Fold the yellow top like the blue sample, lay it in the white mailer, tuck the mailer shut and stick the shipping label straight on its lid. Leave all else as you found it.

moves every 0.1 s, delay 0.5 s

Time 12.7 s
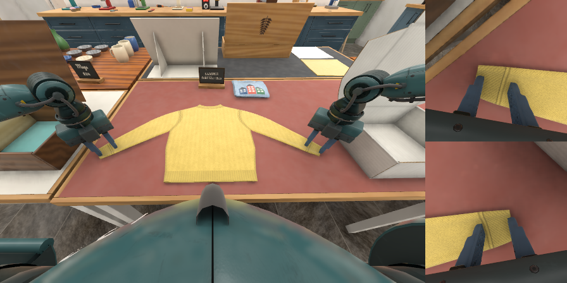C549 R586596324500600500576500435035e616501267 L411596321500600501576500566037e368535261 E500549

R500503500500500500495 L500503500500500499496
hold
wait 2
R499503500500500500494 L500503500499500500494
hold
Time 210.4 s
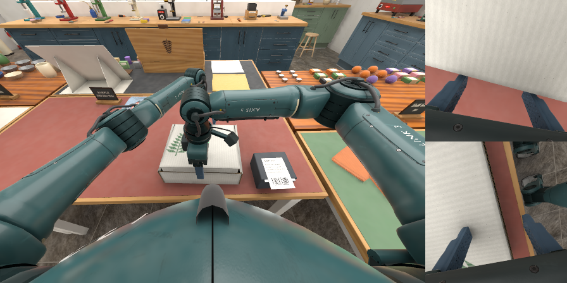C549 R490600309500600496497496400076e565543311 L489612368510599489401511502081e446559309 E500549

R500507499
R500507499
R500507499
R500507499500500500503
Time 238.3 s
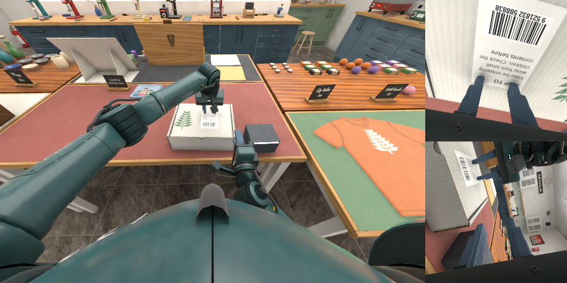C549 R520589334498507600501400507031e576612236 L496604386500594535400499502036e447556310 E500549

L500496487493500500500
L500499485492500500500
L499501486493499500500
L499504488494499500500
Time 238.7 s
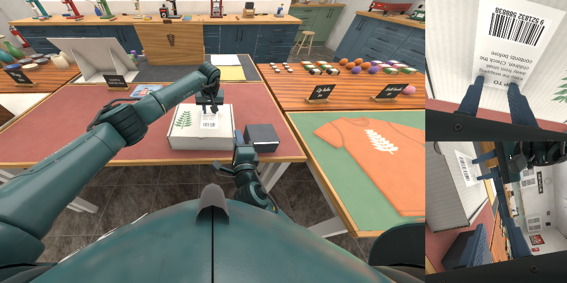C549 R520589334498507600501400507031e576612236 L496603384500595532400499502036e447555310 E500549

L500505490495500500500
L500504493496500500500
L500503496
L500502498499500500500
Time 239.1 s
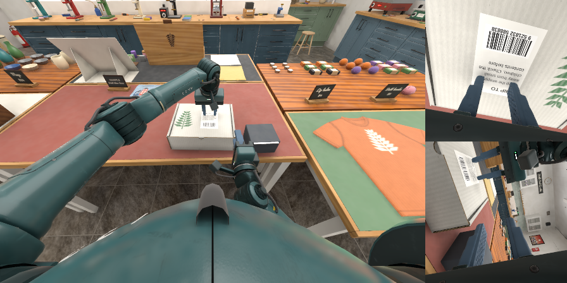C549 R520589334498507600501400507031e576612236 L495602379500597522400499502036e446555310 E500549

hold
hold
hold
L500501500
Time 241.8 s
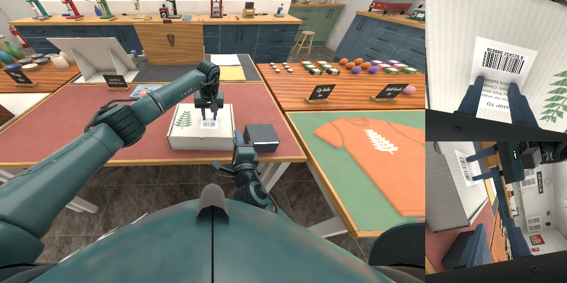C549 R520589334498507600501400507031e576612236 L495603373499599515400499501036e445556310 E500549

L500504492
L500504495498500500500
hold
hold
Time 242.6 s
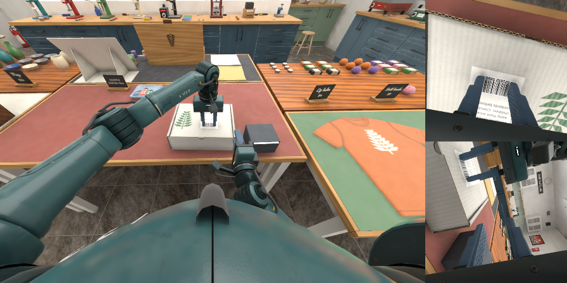C549 R520589334498507600501400507031e577612236 L495605364500600500400500502036e444558310 E500549

hold
L500506500
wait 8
R502500500 L500502499
R503499499500500500505 L500496499
R505498498 L499487498
R506498497500500500507 L498477498500500499508
R508498496 L495471496
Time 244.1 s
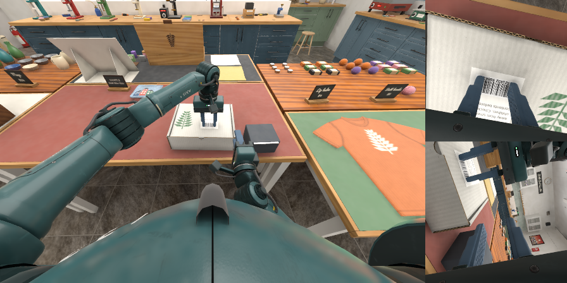C549 R520589334498507600501400507031e577612236 L495605364500600500400500502036e444558310 E500549

R509497495500500499505 L491469493500500499508
R510497495 L486469490501501499500e477487502
R510497495500500500505 L483472488501501499505e471483501
R510497495 L480475486501502498500e466482499
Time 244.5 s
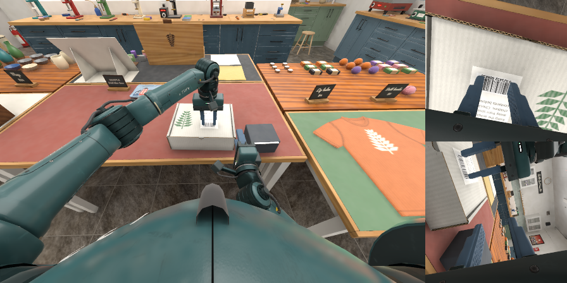C549 R522589333498507600501400507040e578612235 L495600363500600500400500502040e443556310 E500549

R510497495500500500505 L478478484501502498504e462480496
R510497496 L475482483502502498500e461479494
R510497496501500500505 L474485482502502498505e462484491
R510497495 L473487481502502499500e464491488
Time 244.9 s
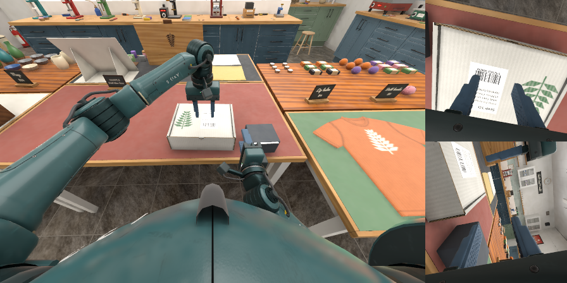C549 R526587331498507600500400507050e583610233 L489587359502600501400502503053e434550311 E500549

R510497495500500500505 L473489481502502499504e466489487
R510497495 L472492481502503498500e465492484
R510497495500500499503 L472494481501503498500e466496482
R509497496 L476496483501502498500e472500483
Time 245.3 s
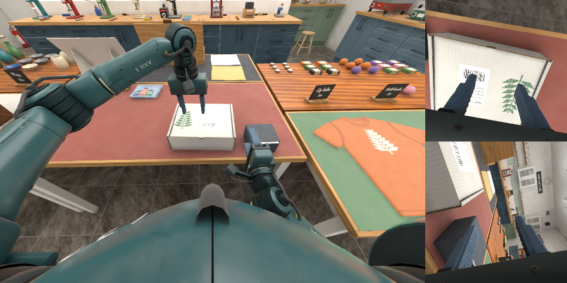C549 R530586329498507600500400507060e587608231 L479579352505600504400504506062e417542308 E500549

R507498497 L480498486501502499504
R505499498 L485499489501501500500
R504499499 L489500492501501500500
hold
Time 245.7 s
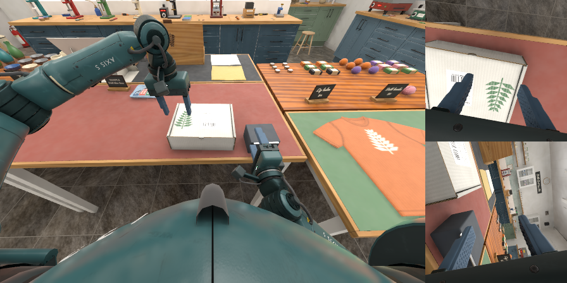C549 R535585327498507600500400507068e592606229 L467575343507600507401507510066e402539302 E500549

R501500500500501500503 L498500499
L500500500
hold
hold
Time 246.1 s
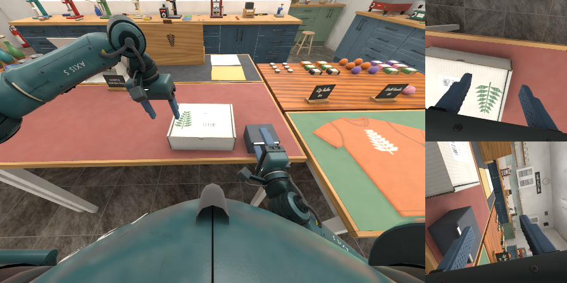C549 R537584326498506600499400506068e595604227 L460574338509599509401508513070e394540296 E500549

hold
hold
hold
R500499499
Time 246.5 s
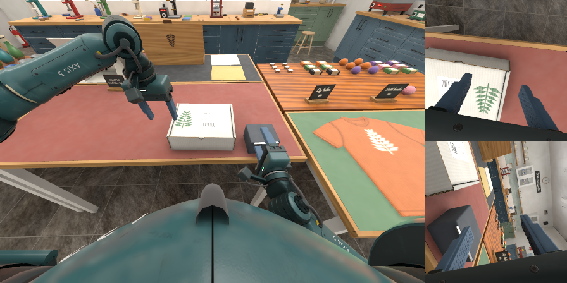C549 R537584325499506600499400506071e595604227 L460574338509599508401508513070e393540296 E500549

hold
R500500499
hold
hold
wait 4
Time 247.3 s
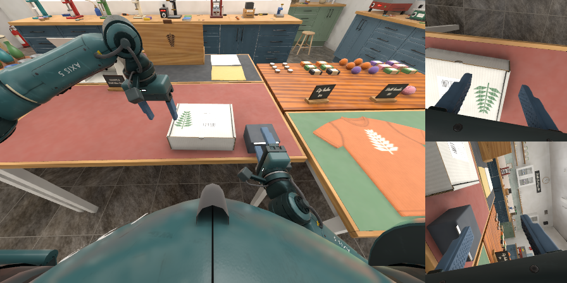C549 R537584325499507600499400506071e595604227 L460574338509599508401508513070e393540296 E500549

hold
hold
hold
hold
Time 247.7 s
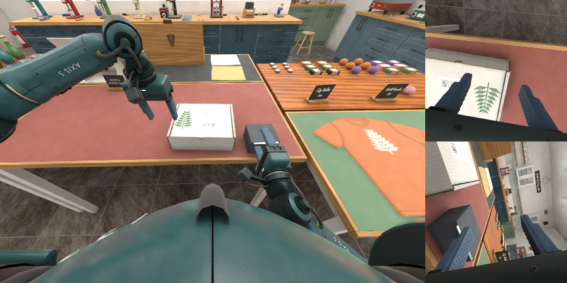C549 R537584325499506600499400506071e595604227 L460574338509599508401508513070e393540296 E500549

hold
hold
hold
hold
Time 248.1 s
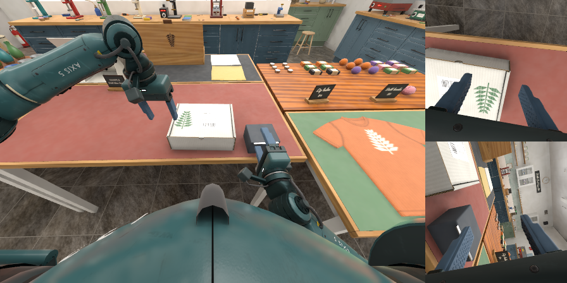C549 R537584325499506600499400506071e595604227 L460574338509599508401508513070e393540296 E500549

done
